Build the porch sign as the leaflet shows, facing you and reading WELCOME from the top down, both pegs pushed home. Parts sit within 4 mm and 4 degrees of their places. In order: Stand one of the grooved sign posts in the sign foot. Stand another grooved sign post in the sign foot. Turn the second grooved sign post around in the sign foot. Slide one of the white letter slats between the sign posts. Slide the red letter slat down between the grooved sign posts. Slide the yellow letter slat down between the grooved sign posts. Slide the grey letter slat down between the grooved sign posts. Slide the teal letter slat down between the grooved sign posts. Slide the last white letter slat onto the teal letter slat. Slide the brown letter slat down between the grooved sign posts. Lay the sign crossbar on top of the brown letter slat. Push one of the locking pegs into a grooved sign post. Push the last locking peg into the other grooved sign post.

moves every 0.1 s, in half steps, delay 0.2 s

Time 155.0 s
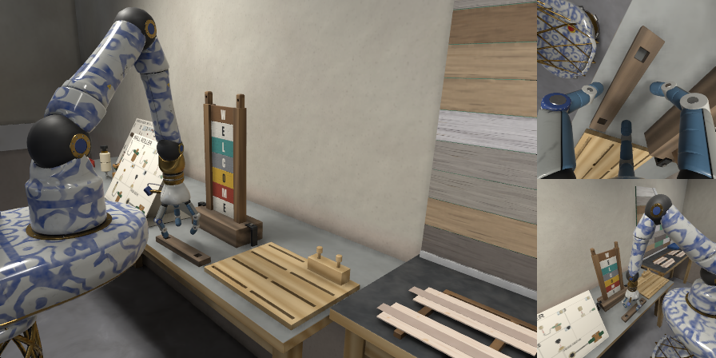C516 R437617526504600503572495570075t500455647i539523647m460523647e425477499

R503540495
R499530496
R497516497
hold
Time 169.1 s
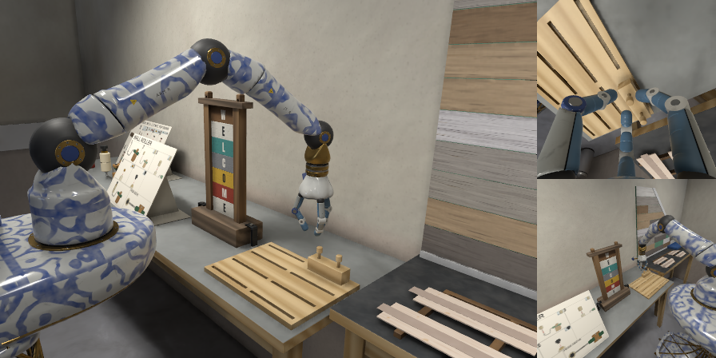C516 R537599494500600500595501469032t500476646i520512646m479512647e473493467

hold
hold
hold
hold
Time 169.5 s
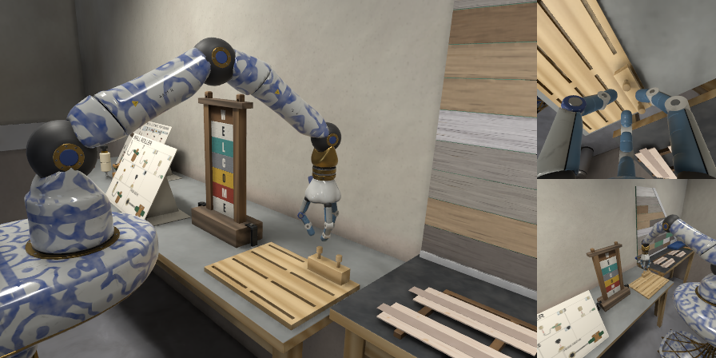C516 R538599489500600500595500469032t500476646i520512646m479512647e474493464

R498518501
R499536502
R499542502
R499538502
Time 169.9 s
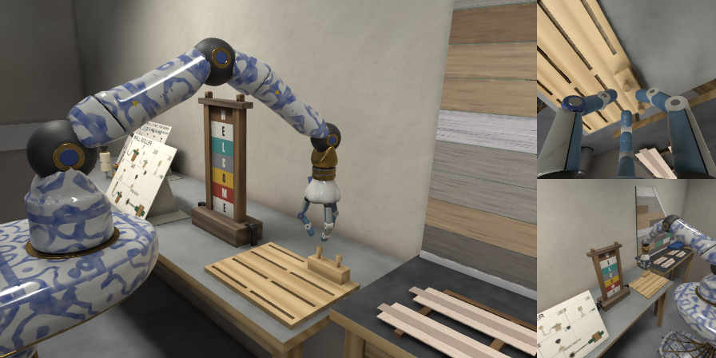C516 R538601489500600500595500469032t500476646i520512646m479512647e475495464

R498530501499500498500
R500522500
R500512500
hold
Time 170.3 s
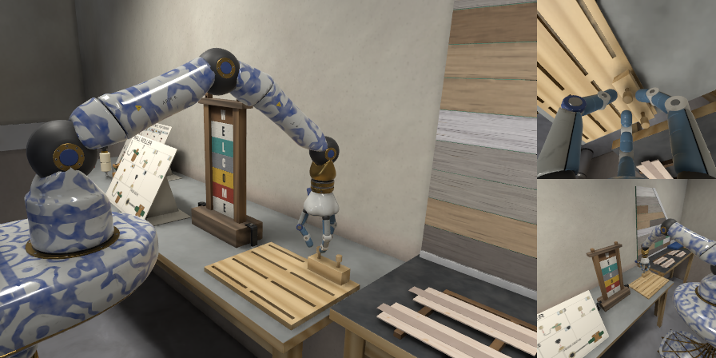C516 R538608490500600500595500469032t500476646i520512646m479512647e476499465

hold
hold
Rt500505500i496498500m505497500
hold
Rt500505500i496498500m505497500
